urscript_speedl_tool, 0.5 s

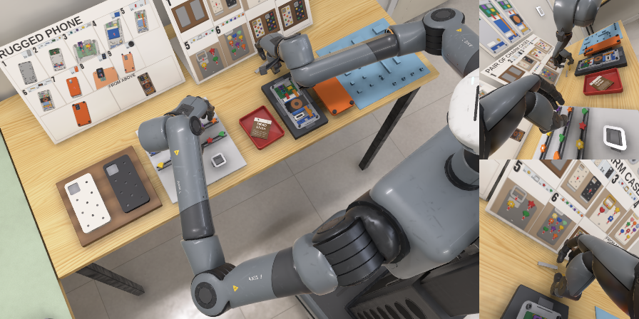R 52 1102 758, -1 100 4, -41 -4 91, 10, tips 17 27 108, 25 63 109, 6 44 75, -13 41 67. L -127 1044 532, 12 98 14, -38 17 -91, 21, tips 17 -28 123, 25 -66 125, 6 -65 125, -14 -66 121. Base. Camera 1147, -3 93 38, 100 3 0

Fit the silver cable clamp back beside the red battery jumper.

speedl(in_tool([0.005, 0.034, 0.062, 0.01, 0.00, -0.04]), a=5) # right
rq_move(238) # right
set_thumb([-0.001, 0.006, -0.001]) # right
set_index([-0.001, -0.007, -0.002]) # right
set_middle([0.000, 0.000, -0.005]) # right
set_ring([0.000, -0.002, 0.000]) # right
speedl(in_tool([0.000, 0.000, 0.000, 0.00, 0.00, 0.00]), a=5) # left
rq_move(200) # left
set_thumb([0.000, 0.000, 0.000]) # left
set_index([0.000, 0.000, 0.000]) # left
set_middle([0.000, 0.000, 0.000]) # left
set_ring([0.000, 0.000, 0.000]) # left
set_base([0.000, 0.000, 0.000])
